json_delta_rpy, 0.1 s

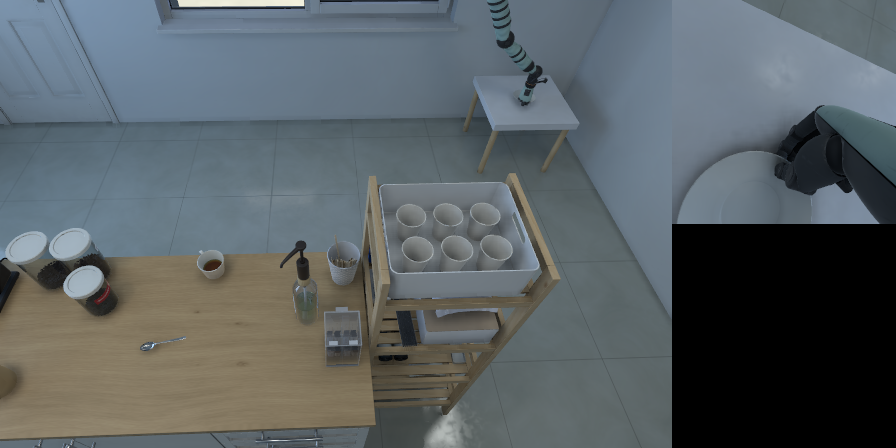R 308 -316 485, 57 25 -78, -72 -31 -62, 0, tips 15 46 122, 22 59 124, 5 58 126, -12 43 55, -28 40 51. Base. Camera -2322 -889 2142, 48 40 -78, 65 -76 1

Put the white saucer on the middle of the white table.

{"arm": {"position": {"x": 0.2, "y": 0.3, "z": -0.8}, "rotation": {"roll": -0.3, "pitch": 0.1, "yaw": 0.0}, "thumb": {"thumb_x": -0.1, "thumb_y": -1.1, "thumb_z": -0.3}, "index": {"index_x": 0.1, "index_y": -1.0, "index_z": -0.7}}}
